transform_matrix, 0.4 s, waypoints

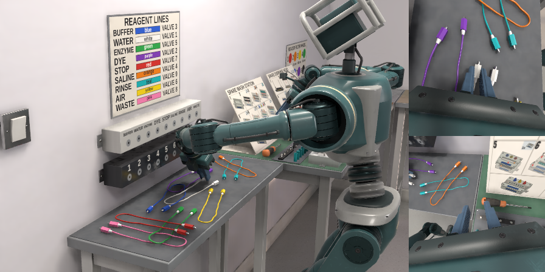R 368 -396 1038, 54 20 -82, 34 -94 0, 30. L 503 1 877, -7 -54 -84, -99 13 -1, 12. Base. Camera -285 1601 1516, 43 -86 -26, -90 -45 1
right matrix: 0.768 0.338 0.544 0.368 0.275 -0.941 0.196 -0.396 0.578 -0.002 -0.816 1.038; gripper: 0.030
left matrix: -0.116 -0.991 -0.066 0.503 -0.834 0.133 -0.535 0.001 0.539 -0.008 -0.842 0.877; gripper: 0.012
base: 0.000 0.000 0.000

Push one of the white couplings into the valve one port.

left matrix: -0.027 -1.000 -0.009 0.505 -0.858 0.028 -0.513 0.023 0.513 -0.005 -0.859 0.943; gripper: 0.000
